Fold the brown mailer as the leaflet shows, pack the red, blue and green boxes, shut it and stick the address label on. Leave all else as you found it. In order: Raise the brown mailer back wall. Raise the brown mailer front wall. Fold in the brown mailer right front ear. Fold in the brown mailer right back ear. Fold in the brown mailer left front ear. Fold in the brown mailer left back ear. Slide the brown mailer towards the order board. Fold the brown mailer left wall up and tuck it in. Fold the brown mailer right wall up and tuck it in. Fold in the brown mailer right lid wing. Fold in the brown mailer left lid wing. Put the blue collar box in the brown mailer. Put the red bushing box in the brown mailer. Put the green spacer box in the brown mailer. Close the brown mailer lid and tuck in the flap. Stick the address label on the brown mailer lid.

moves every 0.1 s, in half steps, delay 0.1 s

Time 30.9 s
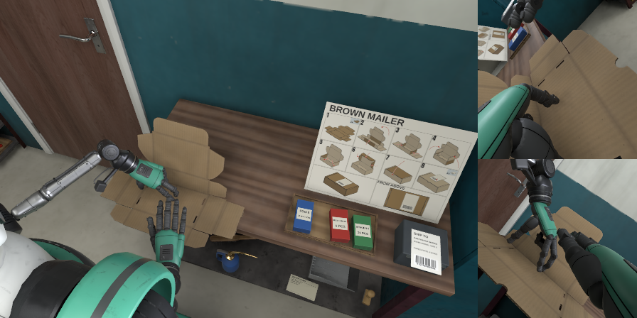C552 R449724355495575566495434575029t555604574i527643597m504653602r482645598l460624584e494679235 L434730396505599515405500530096t515512623i523398625m506394625r490460566l478461559e349686341

Rt516441537i498476521m502476518r504433520l505463519
R500498500t483417545i497469522m502464519r507405488l514427505
Rt445415531m501466512r506425453l517425472
Rt446443513i499487506m500479505l508458459
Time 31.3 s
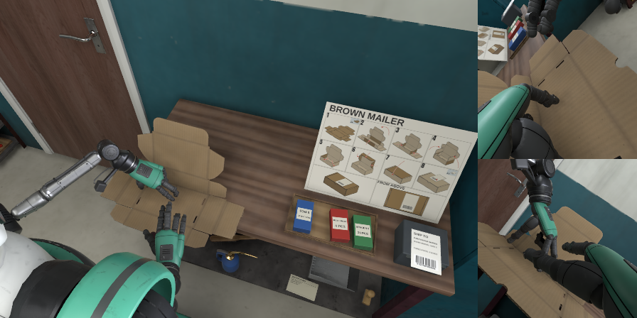C552 R449724355495575566495434575061t572547611i525619618m506628620r486573616l470581605e494679235 L433730396505599515405500530096t515512623i523398625m506394625r490460566l478461559e349686341

Rt469470499l507490472
Rt491488497r500499493l503500489
R499502502t494501500i500497501m500497500r500500495l501500495 L500502500
R497512514500502500500t495510501i500492501m500492500 L501514504500502500500
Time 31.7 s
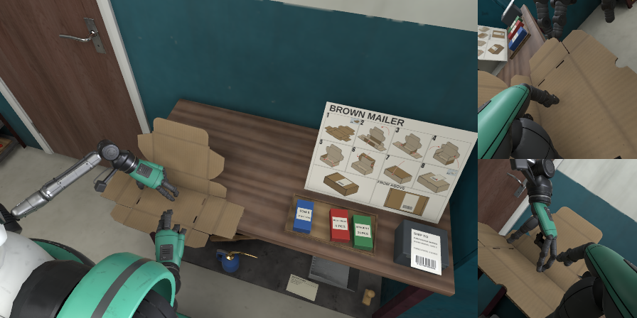C552 R449724355495575566495434575096t520489624i524605625m506607625r490540570l478538563e494679235 L433730396505599515405500530096t515512623i523398625m506394625r490460566l478461559e349686341

R495524526t496515501i500489500m500488500 L504526506500504500500
R494546521500502500500t498511500m500488500 L504530506500504500500
R495560507500502500500t499509499i500496498m500488500 L501526503
R502548513t500510499i500494499m500488500 L497526501
